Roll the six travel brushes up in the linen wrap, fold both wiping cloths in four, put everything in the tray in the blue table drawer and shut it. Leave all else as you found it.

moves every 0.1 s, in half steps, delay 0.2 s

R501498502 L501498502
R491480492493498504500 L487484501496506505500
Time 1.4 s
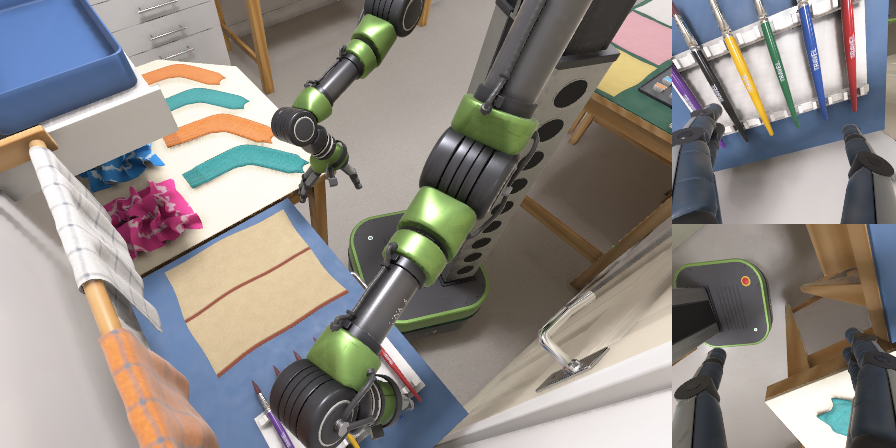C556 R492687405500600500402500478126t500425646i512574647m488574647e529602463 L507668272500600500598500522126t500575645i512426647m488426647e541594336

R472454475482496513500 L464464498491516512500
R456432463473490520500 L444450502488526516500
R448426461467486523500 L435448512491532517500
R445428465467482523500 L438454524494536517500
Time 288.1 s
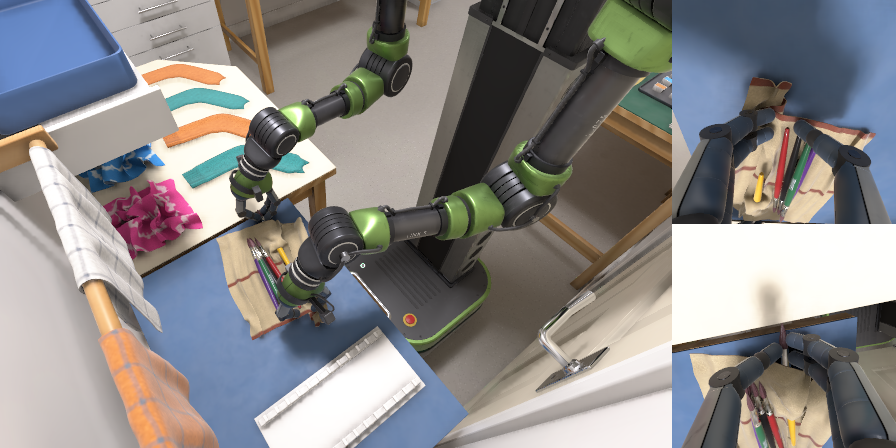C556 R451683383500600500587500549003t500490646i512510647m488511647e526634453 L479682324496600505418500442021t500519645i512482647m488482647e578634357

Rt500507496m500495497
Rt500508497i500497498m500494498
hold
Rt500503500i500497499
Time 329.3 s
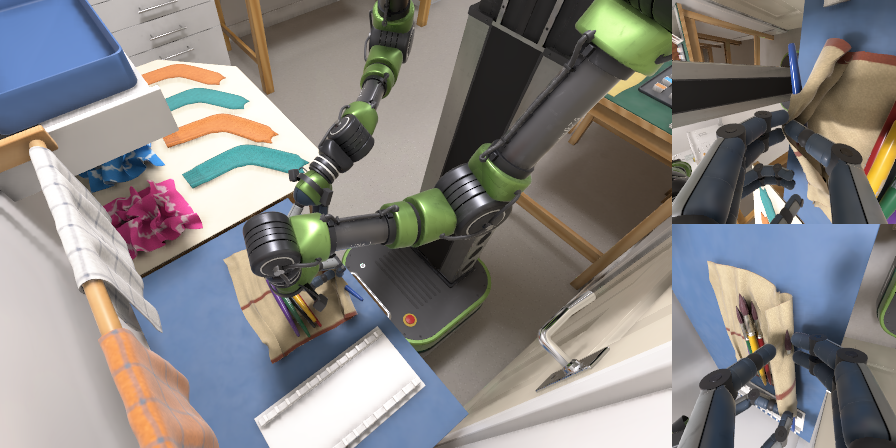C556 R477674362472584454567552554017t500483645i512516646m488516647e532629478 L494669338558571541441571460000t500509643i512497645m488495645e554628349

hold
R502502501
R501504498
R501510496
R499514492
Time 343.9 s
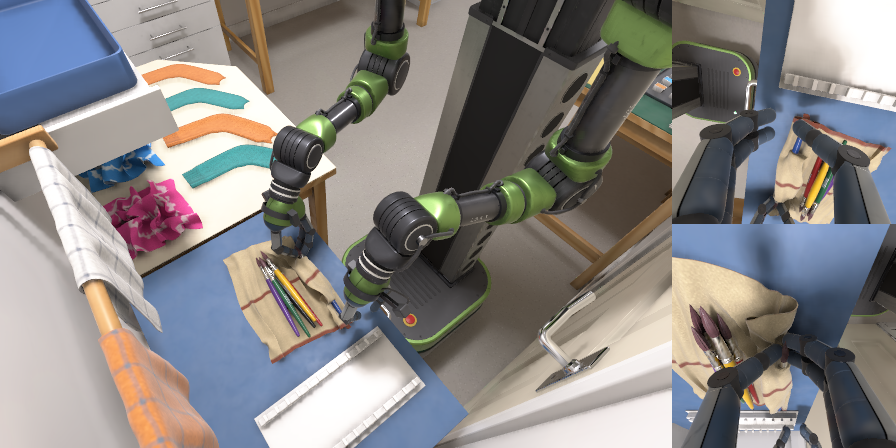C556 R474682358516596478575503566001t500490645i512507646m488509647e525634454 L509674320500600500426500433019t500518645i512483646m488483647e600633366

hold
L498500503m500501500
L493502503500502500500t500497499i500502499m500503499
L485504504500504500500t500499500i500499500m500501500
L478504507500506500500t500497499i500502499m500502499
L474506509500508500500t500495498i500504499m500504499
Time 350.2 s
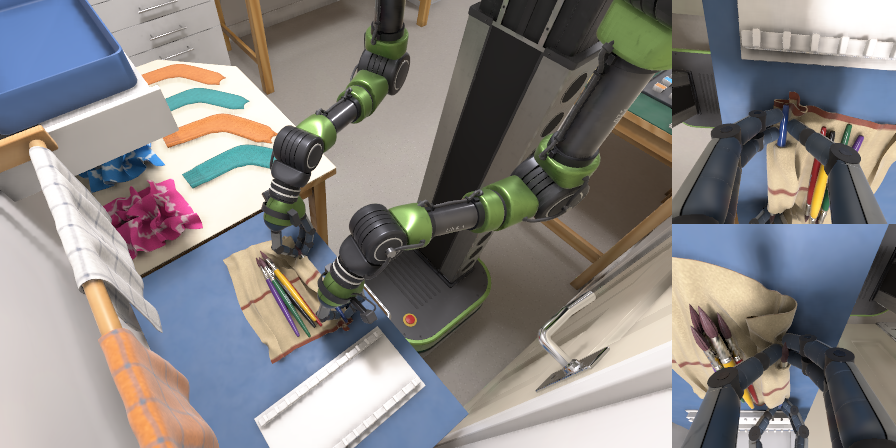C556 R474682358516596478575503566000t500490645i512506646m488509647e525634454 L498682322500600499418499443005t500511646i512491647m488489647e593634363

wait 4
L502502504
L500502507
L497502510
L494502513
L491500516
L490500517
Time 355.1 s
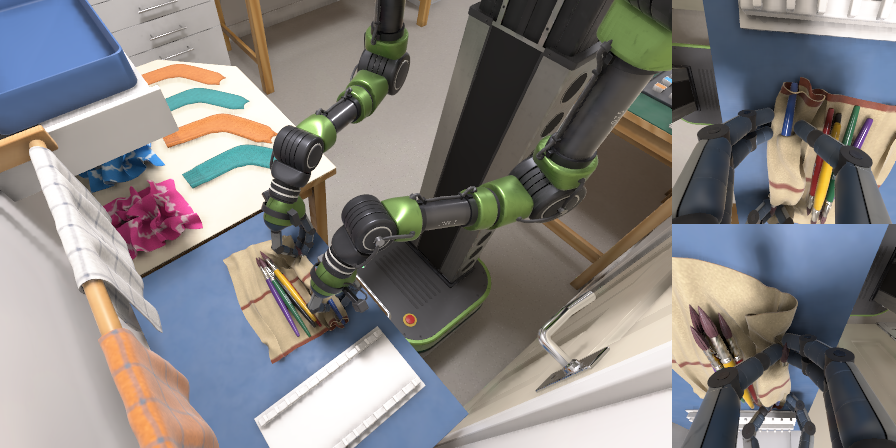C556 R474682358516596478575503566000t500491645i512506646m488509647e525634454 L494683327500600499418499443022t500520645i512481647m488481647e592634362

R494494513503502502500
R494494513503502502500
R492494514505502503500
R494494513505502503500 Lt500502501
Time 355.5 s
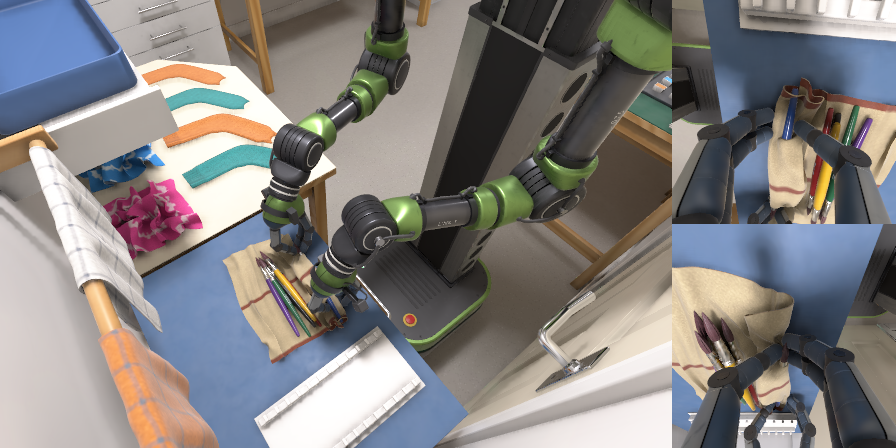C556 R473681359515597479576502565000t500491645i512506646m488509647e525634455 L494682327500600499418499443022t500520645i512481647m488481647e592634362

R494494513505502503500
R494494513503502502500
R495496511503502502500
R497496508
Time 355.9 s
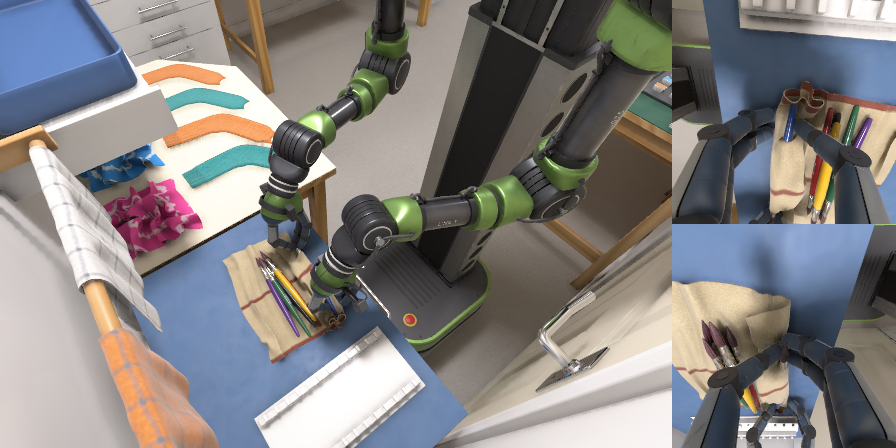C556 R472680362513598482577502564000t500491645i512506646m488509647e526634455 L494682327500600499418499443022t500520646i512481647m488481647e592634362

hold
R500498503
hold
hold
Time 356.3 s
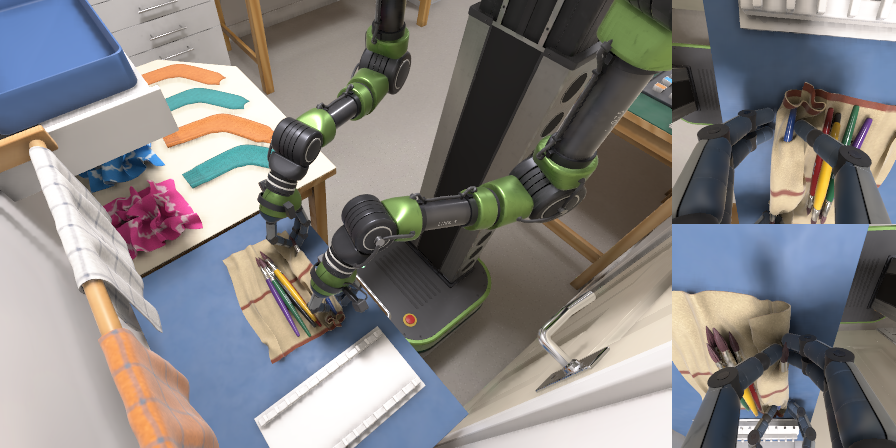C556 R471680363512598483577502564000t500491645i512506646m488509647e526634455 L494682327500600499418499443022t500520646i512481647m488481647e592634362

hold
Lt500502500
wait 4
Lt500502501
R500498503
R499498504
R497496508502502501500
R496496509
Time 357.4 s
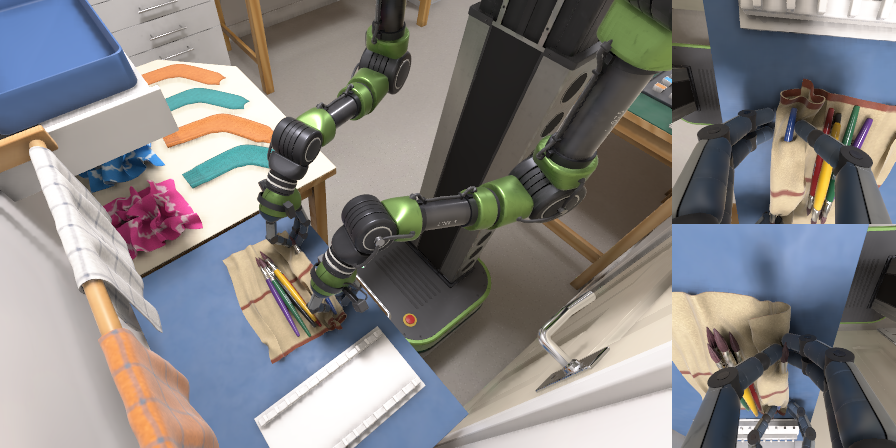C556 R471680363512598483577502564000t500491645i512506646m488509647e526634455 L494682327500600499418499443023t500521645i512481647m488481647e592634362

R495496511503502502500
R494496513
R494496513
R494496513503502500500
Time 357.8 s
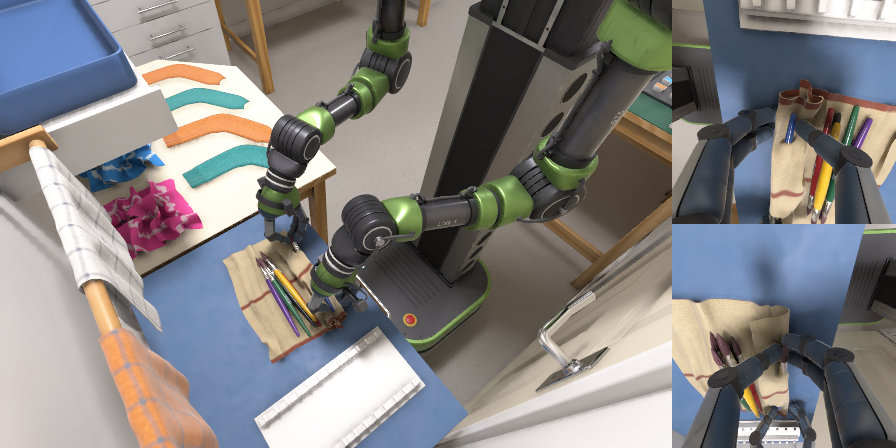C556 R470679365511598484578502563000t500491645i512506646m488509647e526634455 L494682327500600499418499443023t500521645i512481647m488481647e592634362

R494496513504502501500
R494494513
R492494514503500502500
R494496515
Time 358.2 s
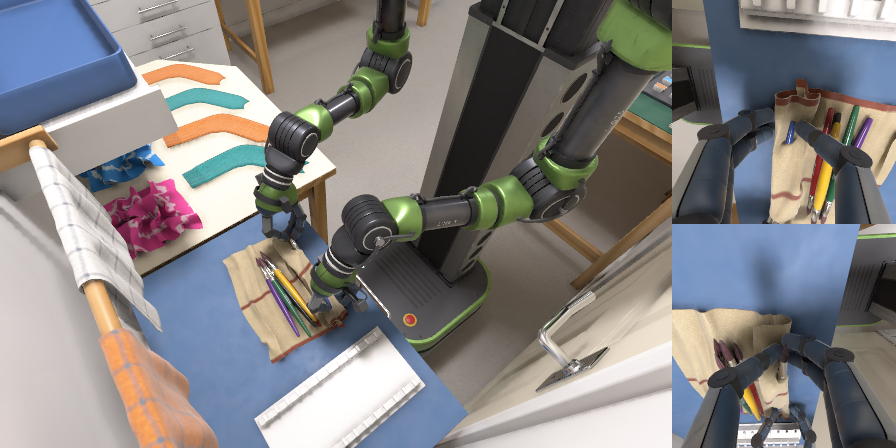C556 R468679367511598485578501562000t500490645i512506646m488509647e526634455 L494682327500600499418499443023t500521645i512481647m488481647e592634362

R495496514503502502500 Lt500501501
R495496514
R494494513503502502500
R494496513
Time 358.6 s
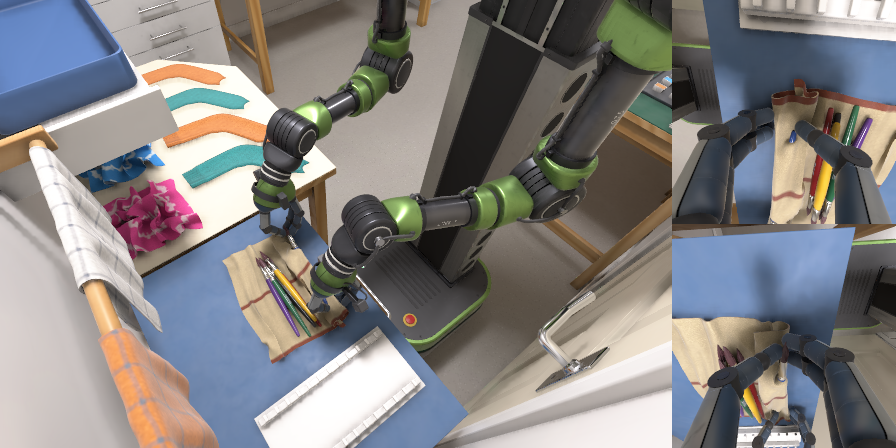C556 R467678369509599487579501562000t500491645i512507646m488509647e527634456 L494682327500600499418499443023t500520646i512481647m488481647e592634362

R494496513
R494496513502502501500
R496496509 L502502501501500498500
R497496508
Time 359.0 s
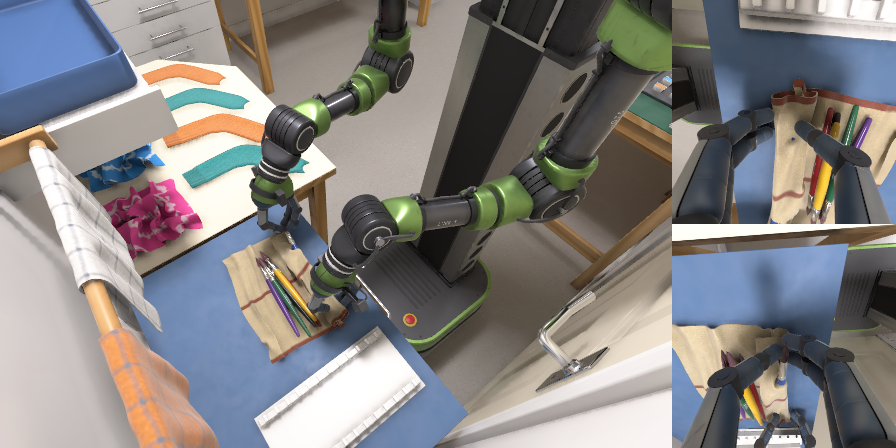C556 R465677371509599488579501561000t500491645i512507646m488509647e527634456 L494682327500600499418499443023t500520646i512481647m488481647e592634362

R499498504502500501500
hold
hold
hold
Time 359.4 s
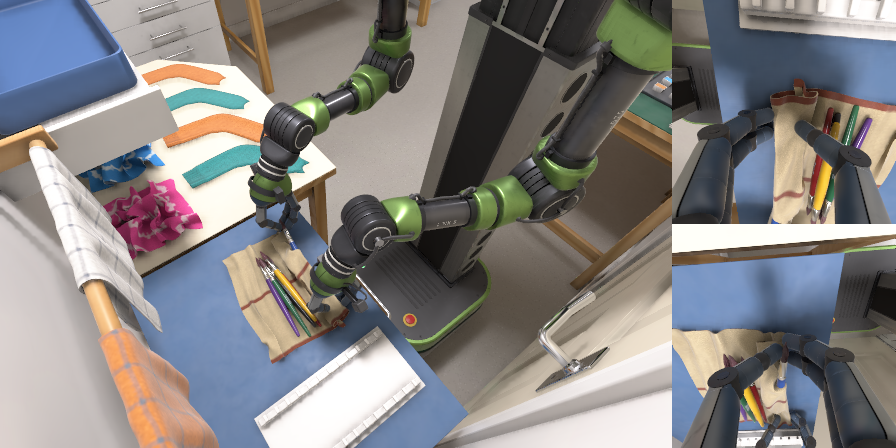C556 R465677372508599489579500561000t500491645i512507646m488509647e527634456 L494682327500600500418500443023t500520646i512481647m488481647e591634362

Lt500501500
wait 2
R500498503
R501498506
R497500510502502501500
R494500515502504501500 Lt500502500
R492500519503504502500
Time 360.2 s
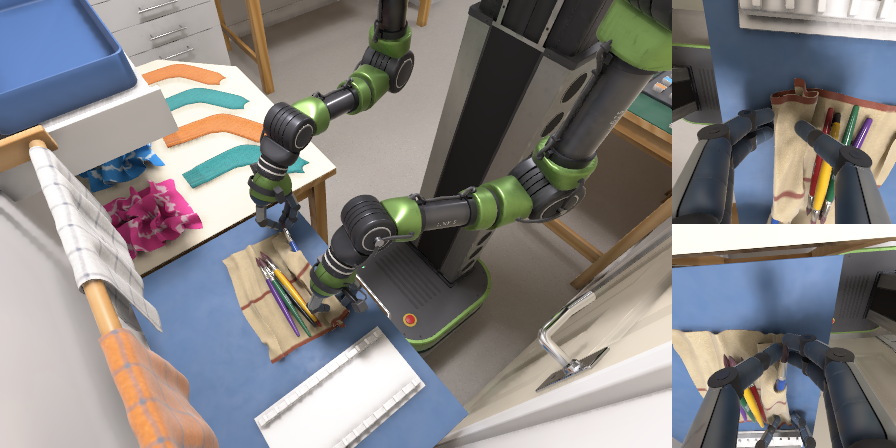C556 R465677373508599489579500561000t500491645i512507646m488509647e527634456 L494682327500600500418500443023t500520645i512481647m488481647e591634362

R491500520503504502500
R489500522503504502500
R489502522503504502500 Lt500501501
R491502523503504502500
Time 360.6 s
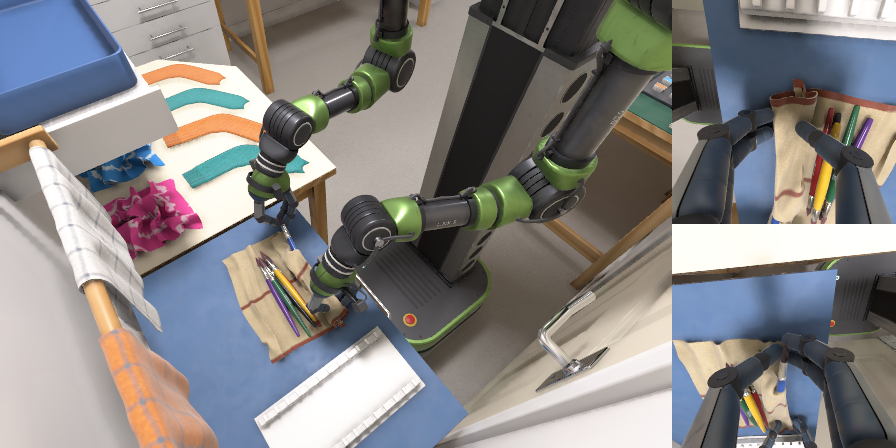C556 R463677376507599490581500558000t500491645i512507646m488509647e529634457 L494683327500600500418500443023t500521645i512481647m488481647e591634362

R491502523503504502500 Lt500500501
R491500523503504502500
R489500522503504502500
R489500522503506502500
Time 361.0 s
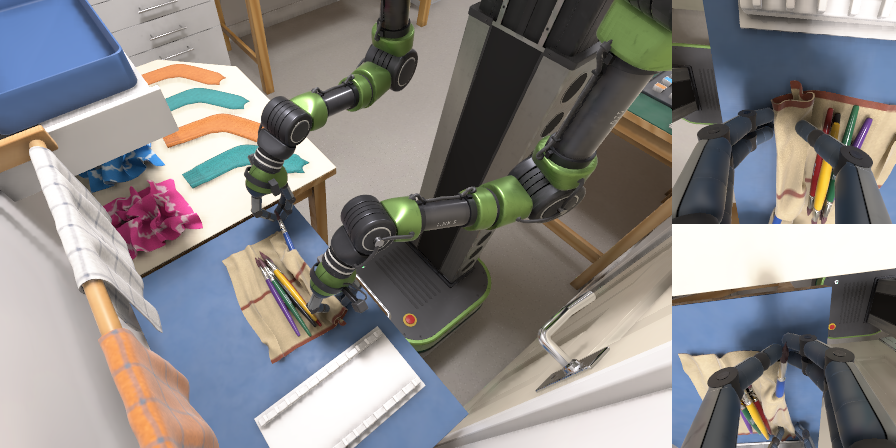C556 R461678380505600492583500556000t500491645i512507646m488509647e530634458 L494683327500600500418500443023t500521646i512481647m488481647e591634362

R489500522503506502500
R491500523504504501500
R492500521504504501500
R492500521503504502500
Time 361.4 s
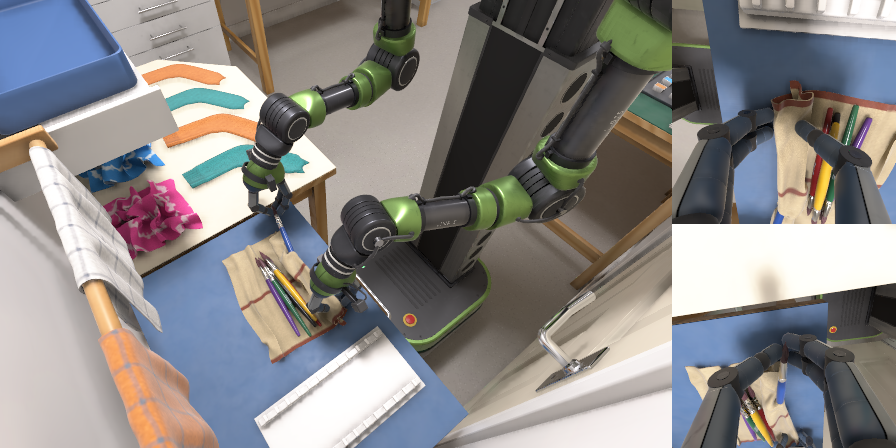C556 R459678384504600493584500554000t500491645i512507646m488509647e531633458 L494683327500600500418500443023t500521646i512481647m488481647e591634362

R492502521503506502500 Lt500499500
R491502523503506502500
R491500523503504502500
R492500521503504502500
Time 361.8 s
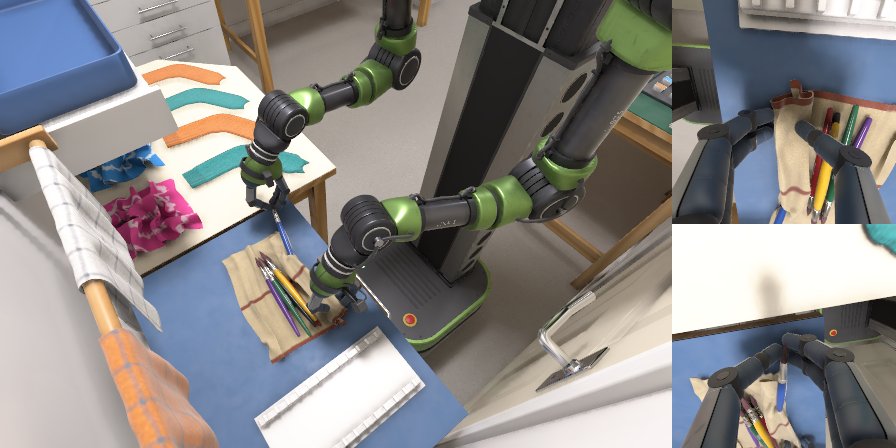C556 R457678388503600495586500551000t500491645i512507646m488509647e532633459 L494683327500600500418500443022t500520646i512481647m488481647e591634362

R492500521503504502500
R492502521503506502500i500497499 Lt500501500
R492500521t500502499i500498499m500497499
R492500521502504501500t500500501i500500501m500499500
